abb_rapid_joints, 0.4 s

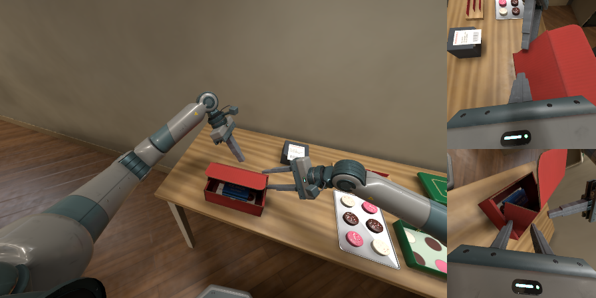R joints 48 53 -63 126 -114 47 -66, 542 -94 133, 31 69 -65, 62 37 69, 50. L joints 56 21 -44 89 -95 98 -42, 606 19 163, -21 -55 -81, -98 18 12, 0. Torso joints 788. Base. Camera 138 12 667, 71 12 -70, 17 -99 0
T_ROB_R: MoveAbsJ [48.0,52.9,-63.1,125.7,-114.1,47.4,-66.1], vmax, fine, tool0;
T_ROB_R: g_MoveTo 49.6;
T_ROB_L: MoveAbsJ [55.8,20.6,-44.3,89.3,-94.5,97.5,-42.0], vmax, fine, tool0;
T_ROB_L: g_MoveTo 0.0;
Set_torso [787.7];
Set_base [0.0,0.0,0.0];

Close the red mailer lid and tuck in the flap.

T_ROB_R: MoveAbsJ [54.0,54.0,-60.4,122.7,-98.0,54.3,-59.7], vmax, fine, tool0;
T_ROB_R: g_MoveTo 49.3;
T_ROB_L: MoveAbsJ [52.2,21.7,-45.1,94.2,-96.3,95.3,-38.6], vmax, fine, tool0;
Set_base [0.0,-0.1,0.0];
